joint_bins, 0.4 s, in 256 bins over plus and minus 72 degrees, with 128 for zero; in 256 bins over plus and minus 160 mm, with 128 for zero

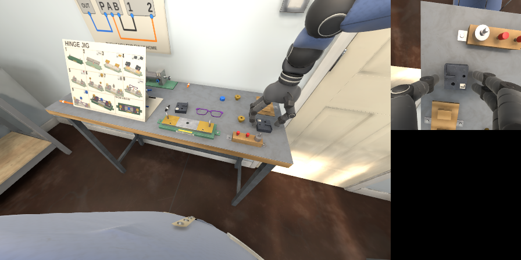R joints 129 31 -116 125 -68 25 81, 606 -102 38, 0 0 -100, -17 99 0, 72, tips 0 -48 177, 15 46 178, -15 47 178. Torso joints 463. Base. Camera 128 25 426, 61 25 -75, 38 -93 0

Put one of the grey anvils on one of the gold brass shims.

127 128 126 129 130 126 129 121 128 128 128 128 128 128 128 128 128 129 128 128 128
